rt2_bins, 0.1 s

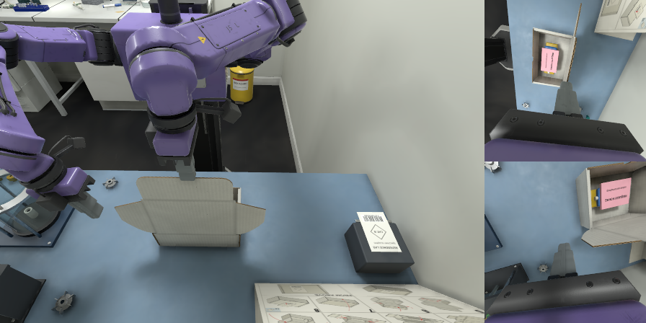R 592 -115 183, -2 23 -97, 2 97 23, 0. L 585 114 307, 1 0 -100, 100 -2 1, 0. Base. Camera 876 211 655, -68 2 -73, 1 100 2

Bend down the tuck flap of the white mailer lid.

0 128 128 128 128 128 128 255 119 128 124 128 128 128 254 128 128 128
